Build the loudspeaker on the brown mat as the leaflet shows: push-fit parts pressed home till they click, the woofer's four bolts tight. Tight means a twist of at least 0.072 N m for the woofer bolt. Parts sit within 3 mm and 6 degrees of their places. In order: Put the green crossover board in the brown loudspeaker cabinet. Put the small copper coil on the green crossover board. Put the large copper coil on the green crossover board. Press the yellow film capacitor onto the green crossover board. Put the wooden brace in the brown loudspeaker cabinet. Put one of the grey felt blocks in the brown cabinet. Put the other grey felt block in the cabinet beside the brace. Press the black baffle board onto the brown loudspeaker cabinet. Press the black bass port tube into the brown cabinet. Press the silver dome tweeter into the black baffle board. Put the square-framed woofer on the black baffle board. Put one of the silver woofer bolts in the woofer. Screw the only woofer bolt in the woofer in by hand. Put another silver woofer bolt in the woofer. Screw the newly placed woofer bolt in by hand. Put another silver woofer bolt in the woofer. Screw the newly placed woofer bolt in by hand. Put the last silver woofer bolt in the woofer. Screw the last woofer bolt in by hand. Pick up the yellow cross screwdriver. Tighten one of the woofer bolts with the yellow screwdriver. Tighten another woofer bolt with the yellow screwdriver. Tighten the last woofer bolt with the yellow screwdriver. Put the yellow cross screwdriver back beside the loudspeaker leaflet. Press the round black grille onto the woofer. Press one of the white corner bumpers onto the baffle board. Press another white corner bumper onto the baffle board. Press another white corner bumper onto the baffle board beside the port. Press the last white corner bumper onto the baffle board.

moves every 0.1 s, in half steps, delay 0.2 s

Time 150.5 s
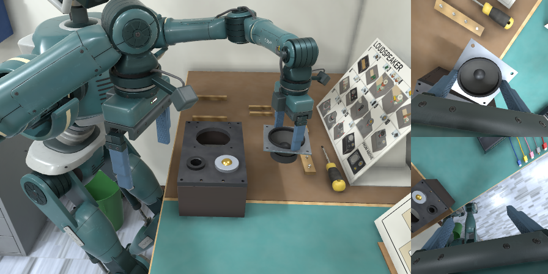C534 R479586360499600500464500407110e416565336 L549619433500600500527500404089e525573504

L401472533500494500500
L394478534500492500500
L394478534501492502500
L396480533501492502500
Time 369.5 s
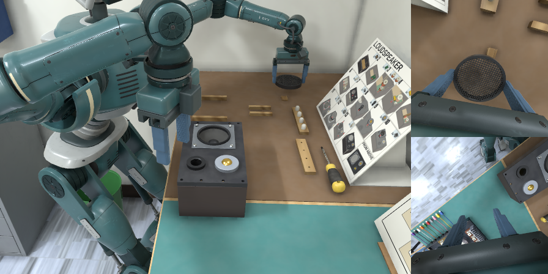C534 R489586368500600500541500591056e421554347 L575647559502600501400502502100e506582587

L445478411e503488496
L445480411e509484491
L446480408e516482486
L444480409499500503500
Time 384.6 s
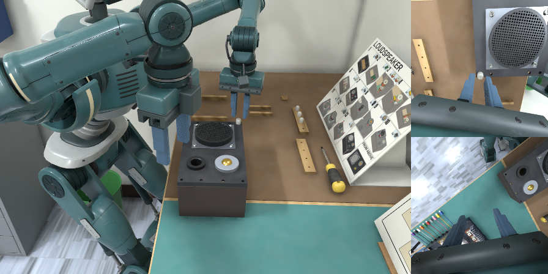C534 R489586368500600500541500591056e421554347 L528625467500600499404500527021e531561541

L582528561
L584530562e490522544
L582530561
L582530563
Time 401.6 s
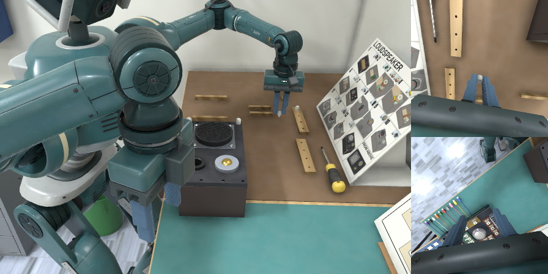C534 R488586330500600500540500591056e420554309 L553636483501600500401501512013e510578545

L433470419498488501500e528468465
L434470420498488501500
L433470419499490503500
L433472419499490503500
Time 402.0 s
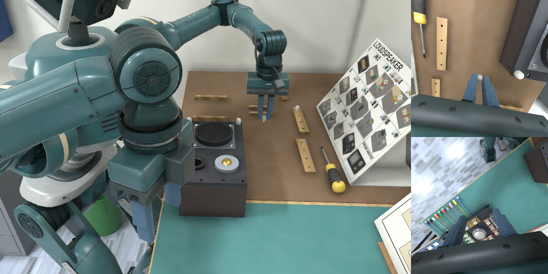C534 R488586330500600500540500591056e420554309 L539629465501600500400501503013e516572537

L432470417500488500500e535458433
L433470419500488500500e531454424
L433470419498490501500e526454419
L436472420498490501500
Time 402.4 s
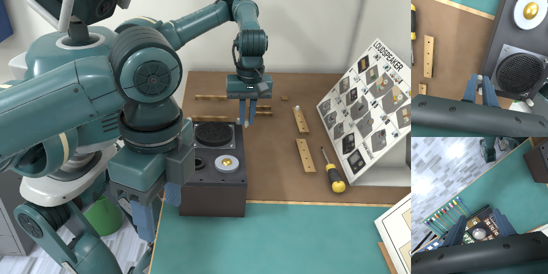C534 R488586330500600500540500591056e420554309 L522622445501600500400501494013e524563522

L435470418498490501500
L435470418500488500500
L433470419500488500500
L434472420499490503500e490460403
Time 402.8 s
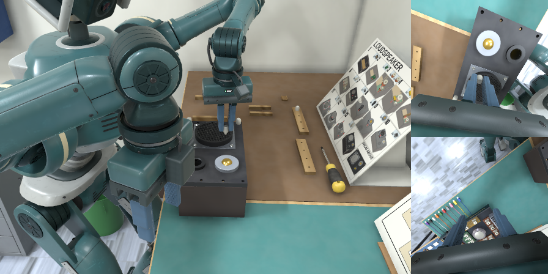C534 R488586330500600500540500591056e420554309 L508615427501600500401501486013e528554502

L434472420499490503500e481460407
L434472420498490501500
L440486429498490501500
L452508441500492500500
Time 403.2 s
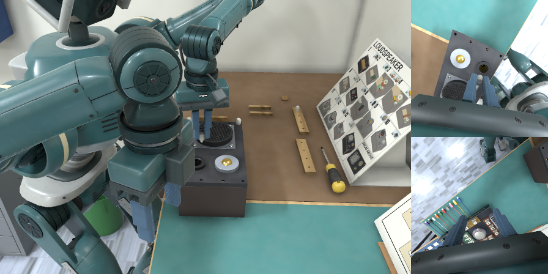C534 R488586330500600500540500591056e420555309 L496610412500600500402500479013e524546480

L471542463500496500500
L485570483498498501500
L496572495
L499554498
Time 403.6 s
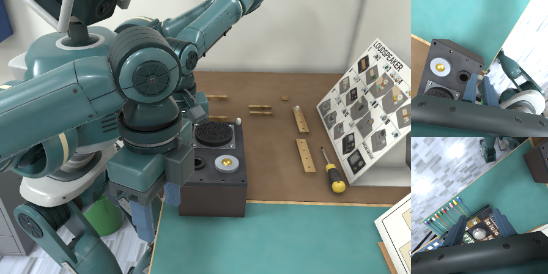C534 R488586330500600500540500591056e420555309 L488617403500600500403500475013e523547468

L500528500
hold
hold
L500500500
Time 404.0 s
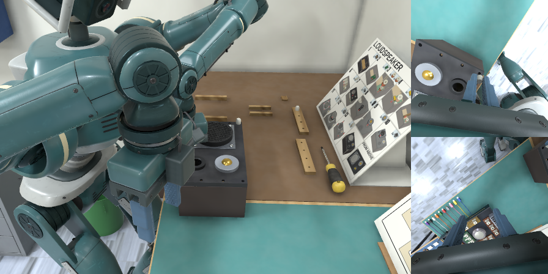C534 R488586330500600500540500591056e420555309 L488625403500600500403500475013e524550466

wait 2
L500502500
hold
L500502500
L500506500
L500510500
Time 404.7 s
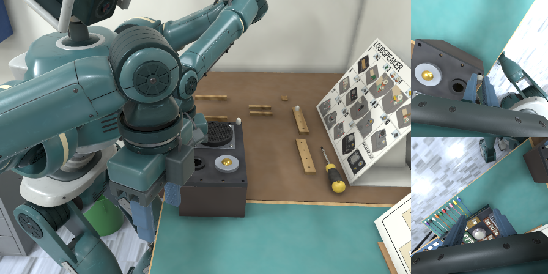C534 R488586330500600500540500591056e420555309 L488625403500600500403500475013e524550466

L500512500
L501510502
L501510502
L500508500
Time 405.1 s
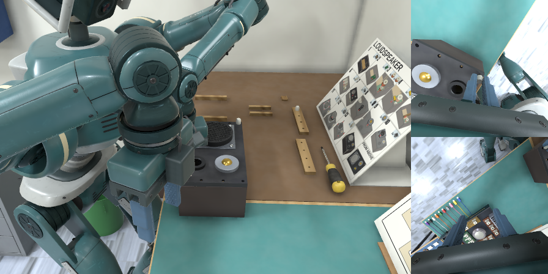C534 R488586330500600500540500591056e420555309 L488627403500600500403500475013e524551465

L500508500
L500508500
L500508500
L500506500
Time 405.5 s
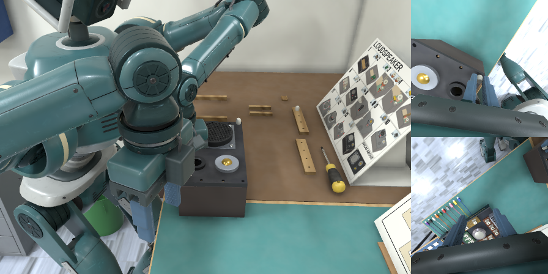C534 R488586330500600500540500591056e420555309 L489629403500600500403500475013e525552465

L500506500
L500508500
L500508500
L500510500
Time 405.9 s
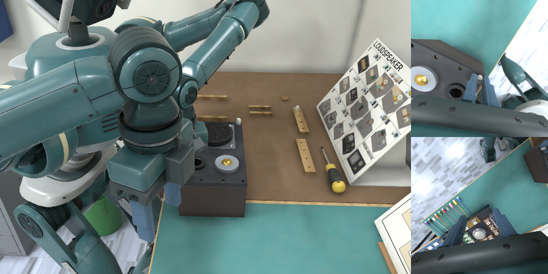C534 R488586330500600500540500591056e420555309 L488630403500600500403500475013e525552464

L500500500
hold
hold
hold
hold
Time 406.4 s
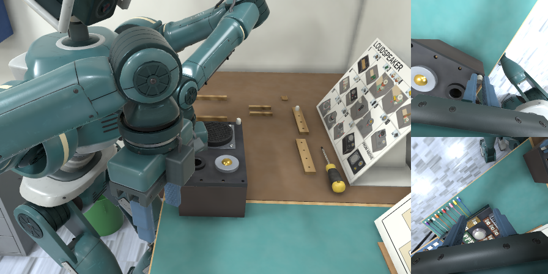C534 R488586330500600500540500591056e420555309 L488630403500600500403500475013e525552464

hold
L500500500500500500514
L500500500500500500508
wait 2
L500498500
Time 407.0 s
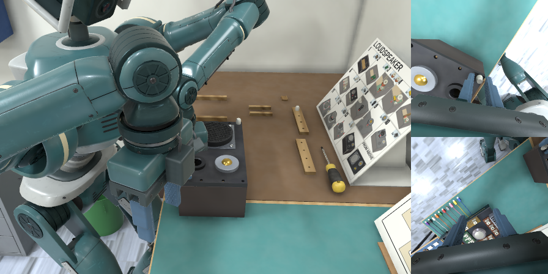C534 R488586330500600500540500591056e420555309 L488630403500600500403500475021e525552464

L503480501
L505458506500498500500
L523460531500492500500
L547478562500484500508
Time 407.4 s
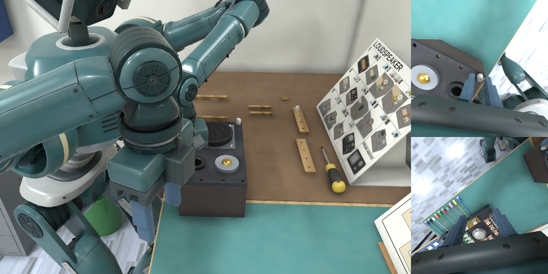C534 R488586330500600500540500591056e420555309 L489626403500600500403500475021e524551466

L561492579500480500500
L567498586500478500500
L565502587500480500500
L566502588500480500500e495514613
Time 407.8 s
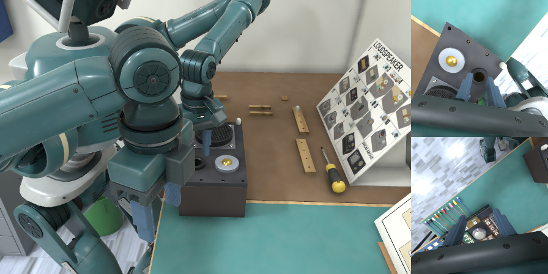C534 R488586330500600500540500591056e420555309 L502623422500600499408500460029e528551487

L568500588502478499500e486514612
L568500588502478499500e479522607
L567502586502478499500e476530600
L568502588502478499500e470534596
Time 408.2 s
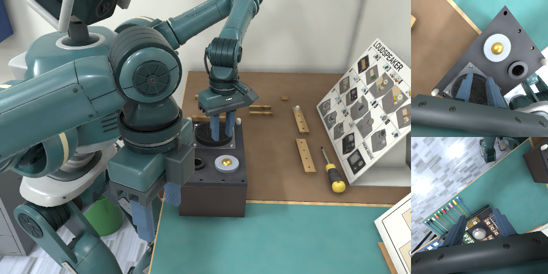C534 R488586330500600500540500591056e420555309 L515623438500600499415499447029e525555512

L566502588502480499500e464534588
L568500588502480499500e462536580
L569500587502478499500e462536569
L568502588502478499500e462534560
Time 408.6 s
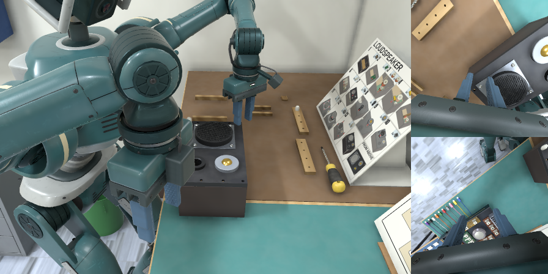C534 R488586330500600500540500591056e420555309 L531624460500600499426499433029e517563532

L567502586502478499500e463532553
L568500588502478499500e467530542
L568500588502480499500e469528537
L568500588502480499500e475524527
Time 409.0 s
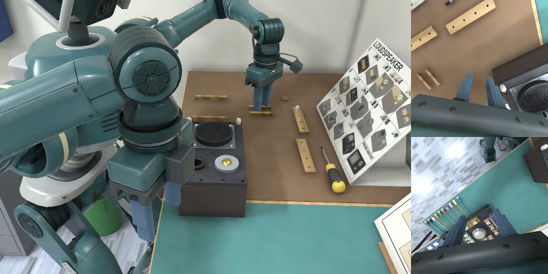C534 R488586330500600500540500591056e420555309 L543624477500600499437499423029e509571544

L569500587500478500500e481520520
L570500589502478499500e486512513
L568500589502478499500e491510509
L568500588501478497500e495506504
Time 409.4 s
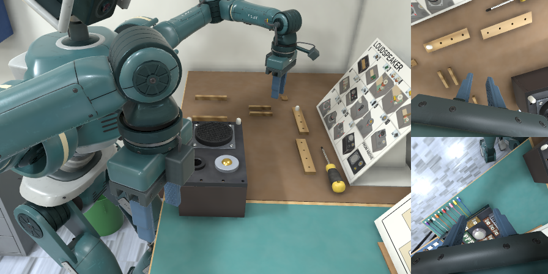C534 R488586330500600500540500591056e420555309 L560624499499600499451499413029e505575549

L569502585501478497500e506496495
L569502587502478499500
L562508577502482499500
L554522568502484499500
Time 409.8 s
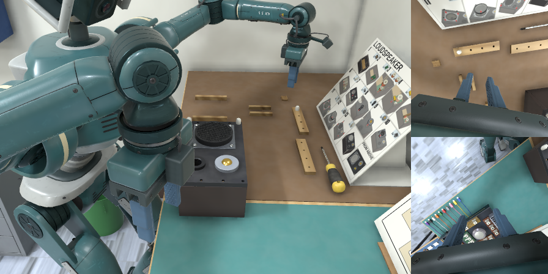C534 R488586330500600500540500591056e420555309 L574625518499600499466499406029e505575548

L539550546502488499500
L522574523501494497500
L510576507
L503560501
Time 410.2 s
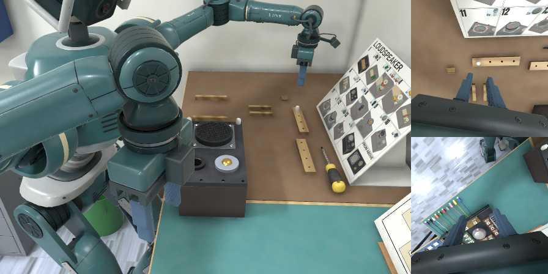C534 R489586330500600500540500591056e420555309 L580637527500600500473500404029e508577546

L501534497
L502512499
hold
hold
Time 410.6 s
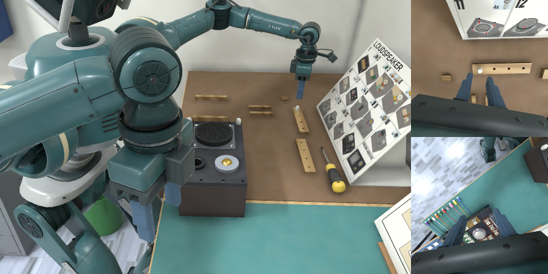C534 R488586330500600500540500591056e420555309 L581644527500600500473500404029e509579546

L499516498
L499534498
L499542498499500503500
L501542497
L500538500
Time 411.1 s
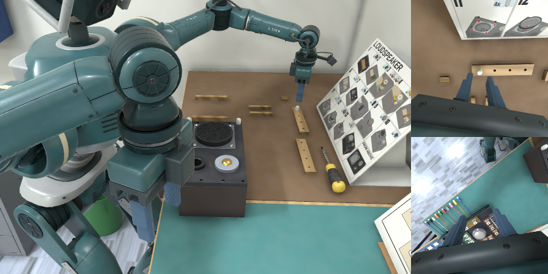C534 R488586330500600500540500591056e420555309 L580648527500600500473500404029e510580545

L500528500
L500514500
L500506500
hold
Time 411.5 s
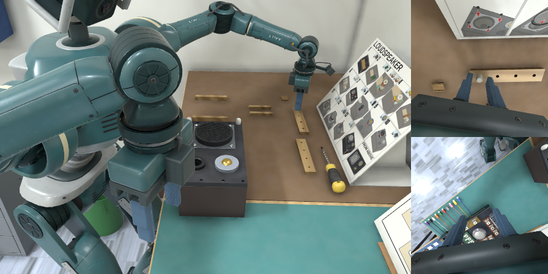C534 R488586330500600500540500591056e420555309 L581655527499600500473499404029e511582545

hold
L500498500500500500471
hold
hold
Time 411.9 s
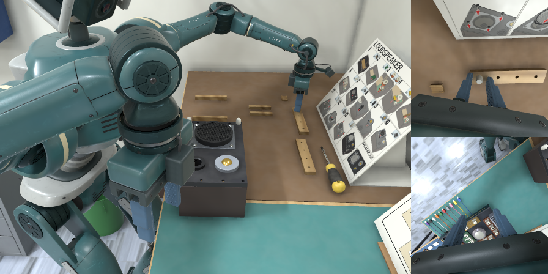C534 R488586330500600500540500591056e420555309 L581656527499600500473499404029e511582545

hold
hold
hold
L500496500
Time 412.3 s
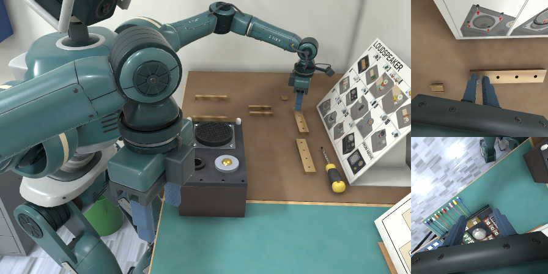C534 R488586330500600500540500591056e420555309 L581656527499600500473499404013e511582545

L499474498
L495454489
L481454460500498500500
L468462431500496500500
L459470413500494500500
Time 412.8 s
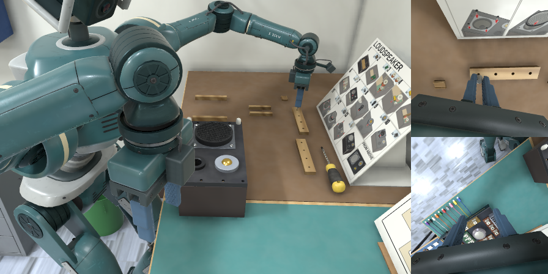C534 R488586330500600500540500591056e420555309 L580649525500600500473499404013e509580546

L456476406500494500500
L455478404500494500500
L455478404499494503500
L455478404499494503500
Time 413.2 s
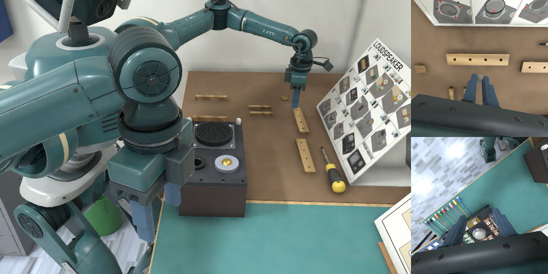C534 R488586330500600500540500591056e420555309 L570642503500600500478500402013e509579546

L455478404498494501500e525480473
L455478404498494501500e527472468
L455478404498494501500
L455478404500494500500
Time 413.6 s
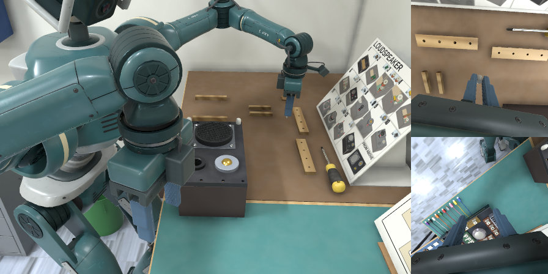C534 R489586330500600500540500591056e420554309 L561638485500600500482500402013e514575540

L453478405500494500500
L453478405
L455478404498496501500e532468436
L455478404498494501500
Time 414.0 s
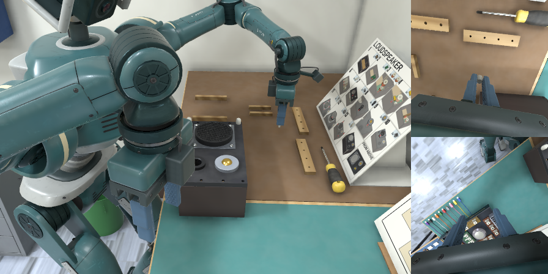C534 R488586330500600500540500591056e420555309 L552633464500600500486500401013e521569530

L455478404498492501500
L455478404499494503500
L456478406501494502500
L456478406500494500500
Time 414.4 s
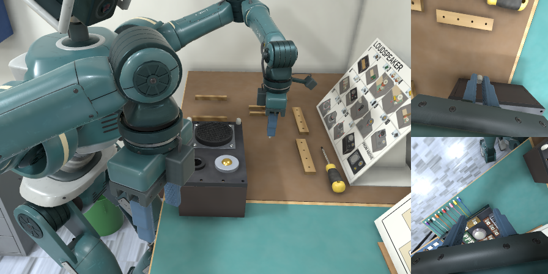C534 R488586330500600500540500591056e420555310 L542628443500600500491499400013e528563513

L456478406498494501500e509470410
L455478404498496501500
L456478406499496498500
L457484412500494500500
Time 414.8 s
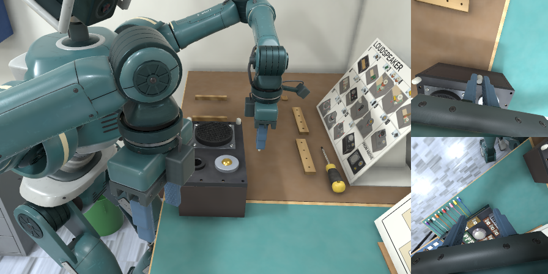C534 R489586330500600500540500591056e420554309 L532623422499600500495500400013e530557493

L464492422498494501500
L478514453
L492532484
L499526498
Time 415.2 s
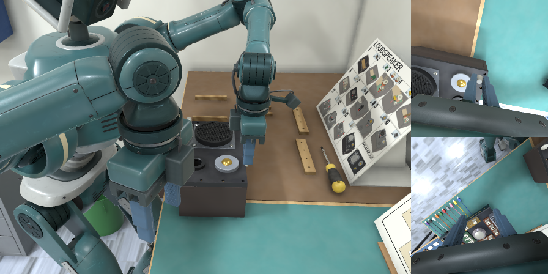C534 R488586330500600500540500591056e420554309 L524620403499600500499500400013e529556477

L500510500
hold
hold
hold
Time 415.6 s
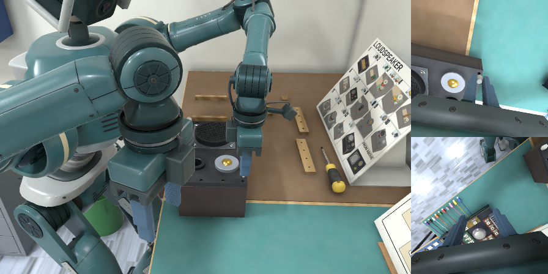C534 R488586330500600500540500591056e420554309 L524625403499600499499499400013e530557476

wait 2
L499502503
hold
L500506500
L500510500
L500512500
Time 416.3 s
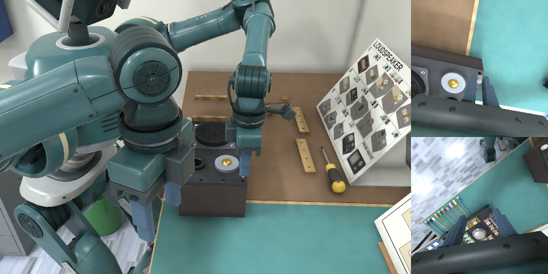C534 R488586330500600500540500591056e420554309 L523626403499600499499499400013e530557477

L500512500
L500512500
L500510500
L500508500
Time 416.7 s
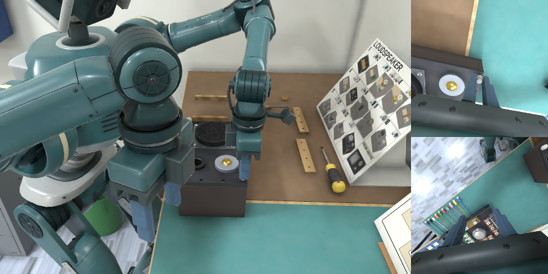C534 R488586330500600500540500591056e420554309 L523629403499600499499499400013e530559476

L500508500
L500508500
L500508500
L500506500
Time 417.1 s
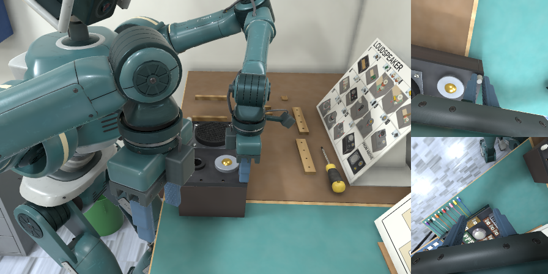C534 R488586330500600500540500591056e420554309 L524630403499600499499499400013e531559476

L500508500
L500510500
L500500500
hold
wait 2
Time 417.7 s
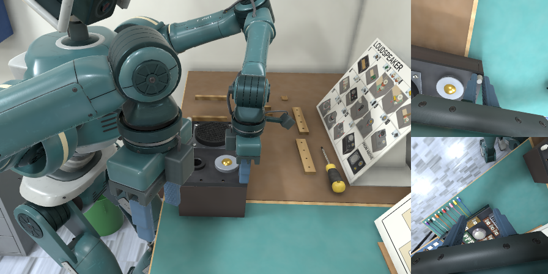C534 R488586330500600500540500591056e420555309 L524630403499600499499499400013e531560476

hold
hold
L500500500500500500515
L500500500500500500508
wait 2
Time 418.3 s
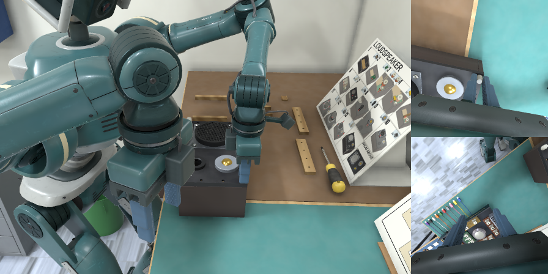C534 R488586330500600500540500591056e420554309 L524630403499600499499499400021e531560476

hold
L498480501
L497454504
L488432517
L478422533500500500540
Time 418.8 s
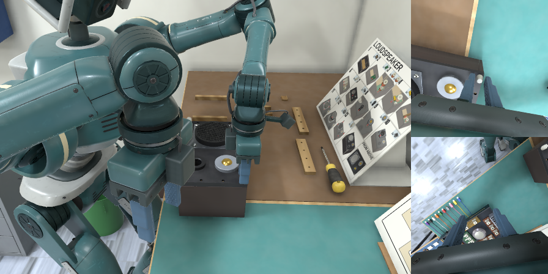C534 R489586330500600500540500591056e420554309 L523626403499600499499499400021e530557477

L469418541500500500540
L468420544500500500540
L473434537500500500535
L481454525
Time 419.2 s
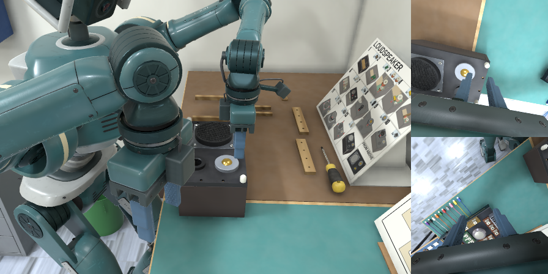C534 R488586330500600500540500591056e420554309 L518610410500600499499499400040e527549486

L489474514
hold
hold
hold
